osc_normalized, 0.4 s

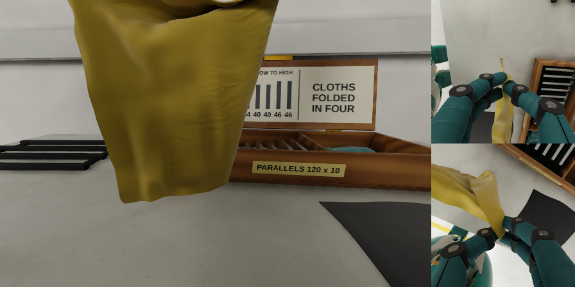R 393 -49 287, 0 0 -100, 52 -86 0, 0, tips 0 -9 146, 12 2 148, -12 1 147. L 396 169 292, 1 0 -100, 100 0 1, 0, tips 0 8 146, 12 -3 147, -12 -6 148. Base. Head 5 16. Camera 197 8 176, 96 8 -28, 9 -100 0

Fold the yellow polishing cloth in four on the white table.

[-0.012, 0.003, 0.001, 0.000, -0.001, -0.468, 0.99, 0.000, 0.000, 0.000, 0.000, 0.000, 0.000, 0.000, 0.000, 0.000, 0.000, 0.000, 0.000, 0.000, 0.000, 0.000, 1.00, 0.000, 0.000, 0.000, 0.000, 0.000, 0.000, 0.000, 0.000, 0.000, 0.000, 0.000, 0.000, 0.000, 0.000]
